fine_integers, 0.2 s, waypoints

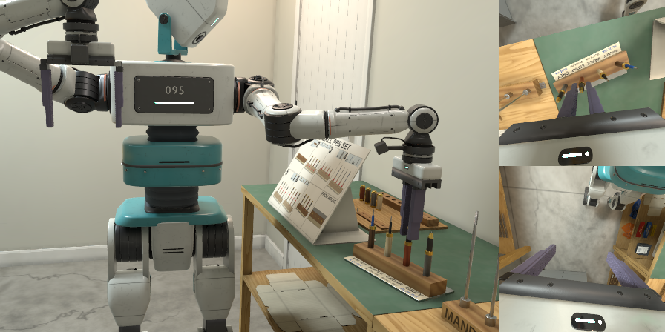R 350 -200 351, 0 0 -100, 0 100 0, 128. L 474 513 118, 0 0 -100, -100 -1 0, 21. Base. Camera 1437 -66 486, -96 20 -21, 20 98 3
34967,-20015,35058,-6,-31409,-12,12800,47445,51329,11844,-22300,22087,-29,2127,0,0,0

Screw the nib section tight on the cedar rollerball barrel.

34969,-19998,35062,-3,-31413,-9,12800,47454,51347,11819,-26766,16386,-18,2127,24,3,1
